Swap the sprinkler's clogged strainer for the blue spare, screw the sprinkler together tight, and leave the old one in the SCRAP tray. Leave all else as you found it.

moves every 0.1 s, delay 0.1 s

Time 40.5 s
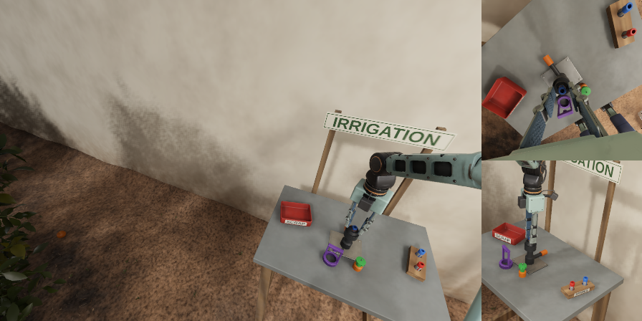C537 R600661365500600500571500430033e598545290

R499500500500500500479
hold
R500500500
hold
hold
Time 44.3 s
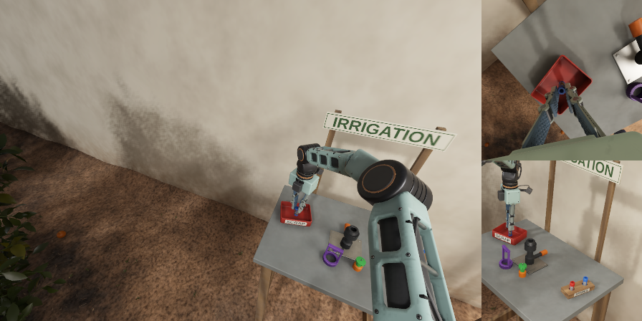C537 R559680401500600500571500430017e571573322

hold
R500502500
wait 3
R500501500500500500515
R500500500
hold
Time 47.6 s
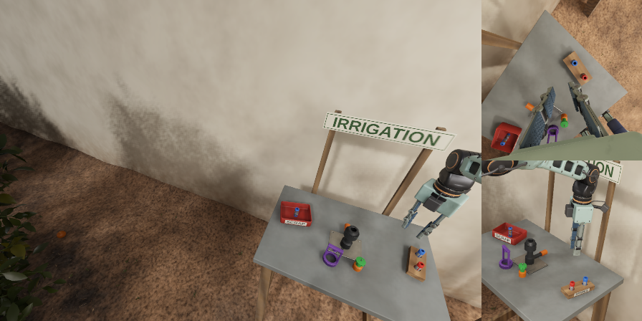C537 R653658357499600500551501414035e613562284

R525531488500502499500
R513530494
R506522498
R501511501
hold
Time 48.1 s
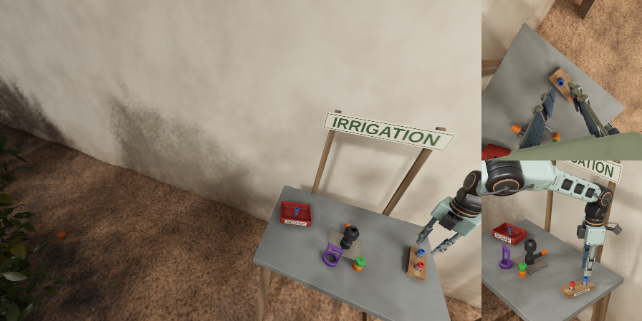C537 R662671352500600500549500413035e616571284

hold
hold
hold
R501510501
R502519502
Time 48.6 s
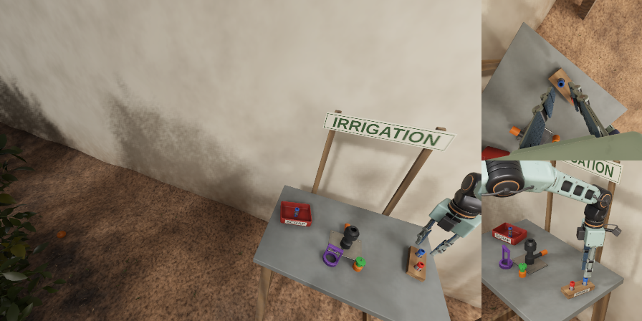C537 R663673353500600500549500413035e616571285

R501521502
R500515501
R500509499
hold
hold
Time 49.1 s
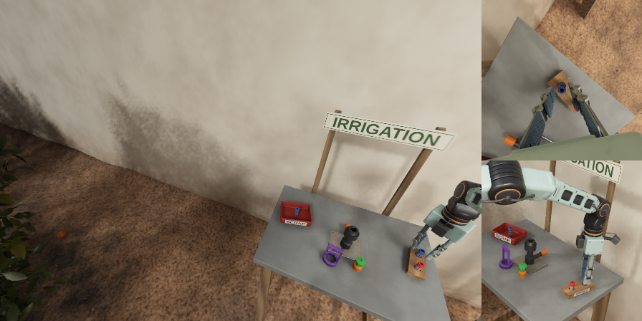C537 R663680353500600500549500413035e616576286

R500500500500500500477
hold
hold
hold
hold
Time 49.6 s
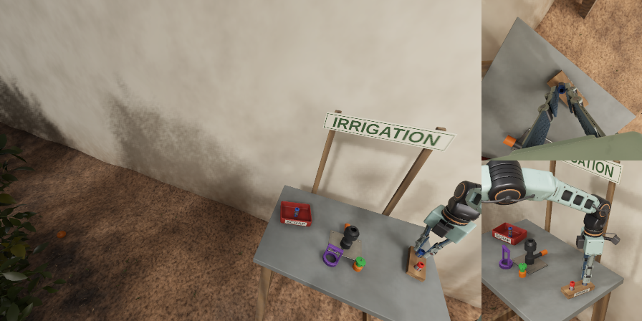C537 R663680353500600500549500413017e616576286

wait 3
R500486500
R499471500
R496457500e498476493
R492451501
R484449503499498501500
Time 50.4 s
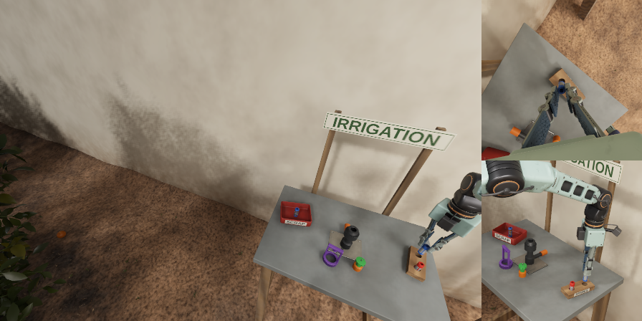C537 R661667353501600501549500413017e615566283

R475453505499496501500
R464463507500495500500
R456474508500495500500
R450485510500494501500
R447494511499493501500
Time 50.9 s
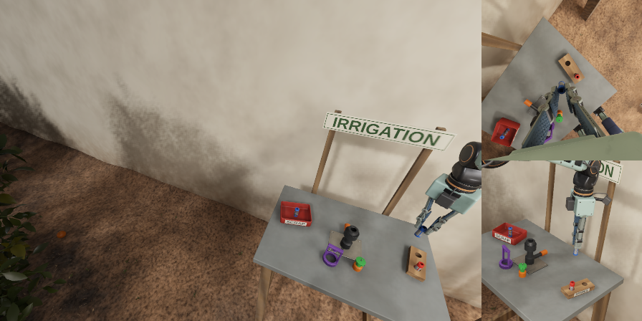C537 R644646357501600501556500417017e607548280

R447499511499493501500
R446500511500493500500
R447500511500493500500e487488504
R448500510500493501500
R453503510500494501500
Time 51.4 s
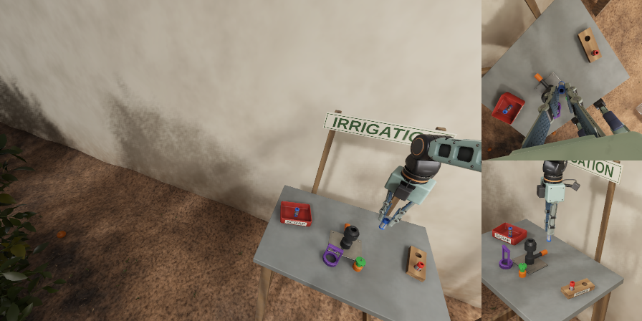C537 R614645362501600500566499425017e599540283

R461508508500495501500
R476513505500497501500
R490515502
R498511500
R500504500500499500500
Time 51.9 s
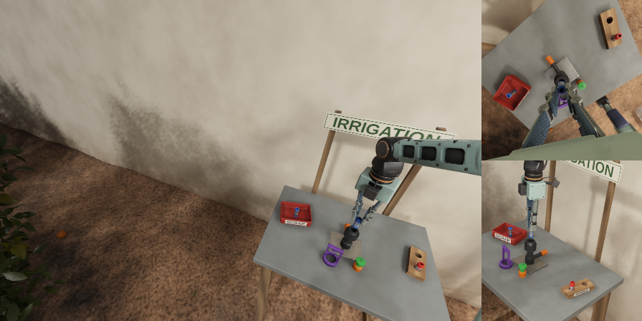C537 R600651365500600500571500429017e596541287

hold
hold
hold
R500505500
R500511499
R500516499
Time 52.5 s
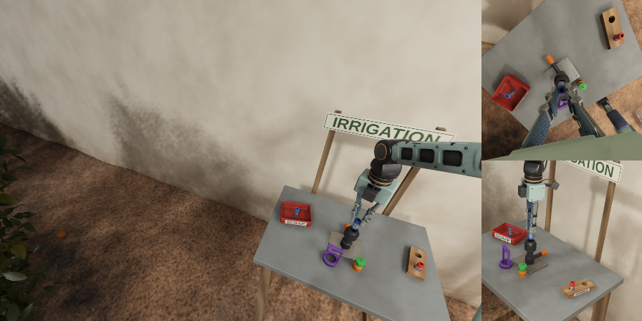C537 R600653365500600500571500430017e597542288

R500516500
R500515500
R501514500
R500512500
R500509500
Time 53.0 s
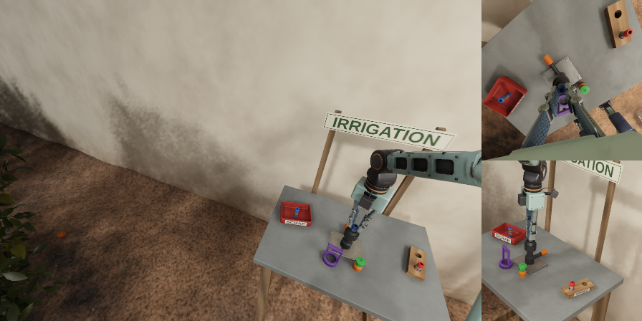C537 R600661365500600500571500430017e598545290

R500505500
hold
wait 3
R500502500
R500501500500500500515
R500500500
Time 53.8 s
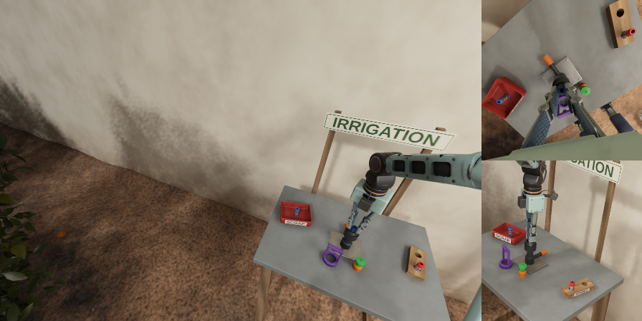C537 R600661365500600500571500430017e598545290

hold
hold
R500498500
R500488499
R500479496500500500505
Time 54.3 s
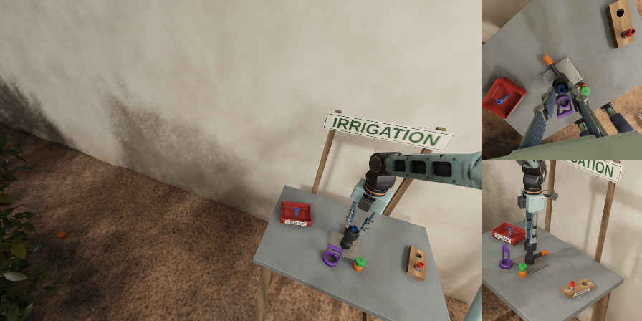C537 R600661365500600500571500430032e597544289

R501480486
R502489475500500500512
R504502464
R505515458500500500504
R504529465
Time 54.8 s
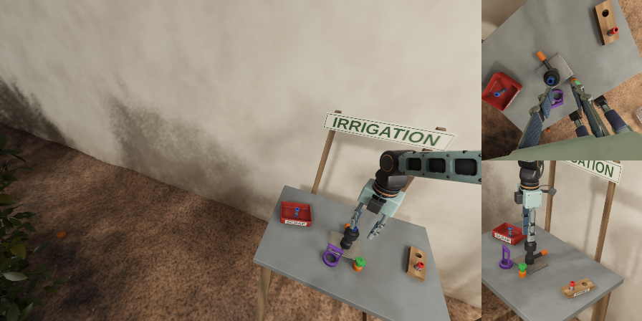C537 R601656352500600500571500430046e597535278

R503537476
R501534488
R500524496
R500512500
hold
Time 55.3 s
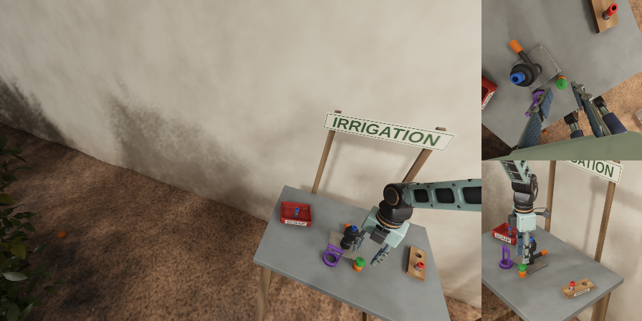C537 R602671343500600500571500430047e601540280

hold
hold
hold
R500511501
R500523501
R500531500
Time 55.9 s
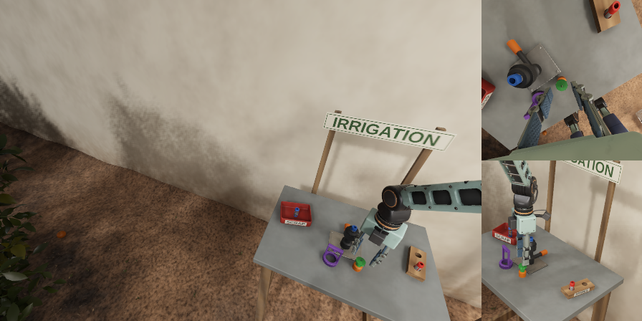C537 R602674344500600500571500430047e602543282

R500531500
R500527500
R500521500
R500511500500500500500
hold
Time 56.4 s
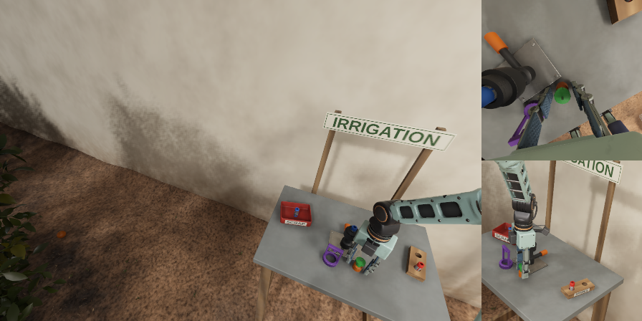C537 R602689343500600500571500430047e603550288

hold
R500500500500500500475
hold
hold
hold
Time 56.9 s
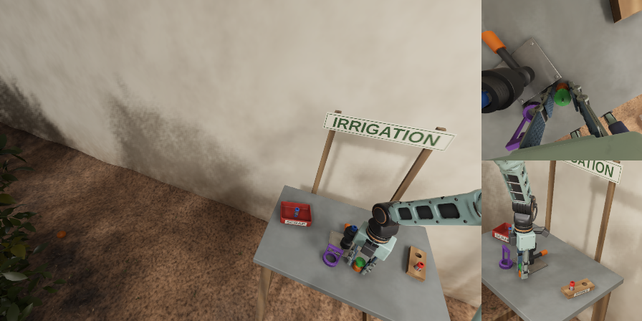C537 R602689344500600500571500430029e603550288

hold
hold
R500500500500500500493
R500500500500500500504
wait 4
R500489500
R500476500
R500463500
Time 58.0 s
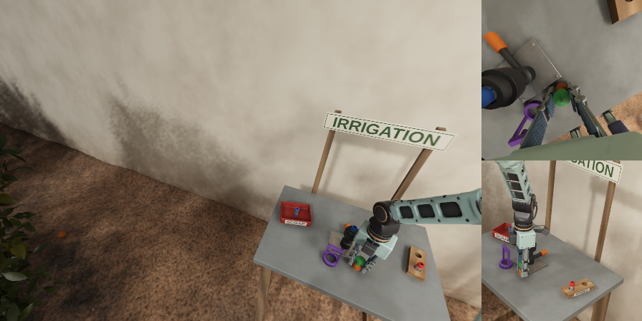C537 R602684344500600500571500430028e603547285

R500455502
R499452506
R498453510e493482485
R498455518
R497460525
